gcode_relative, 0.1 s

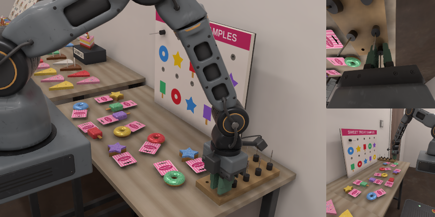R 453 -224 41, 0 0 -100, 0 -100 0, 15. Camera -63 -700 571, 52 73 -43, 82 -57 3

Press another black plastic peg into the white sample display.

G91 G1 X1.0 Y5.5 Z9.6 A-0.3 B-0.9 C0.0 S0.0
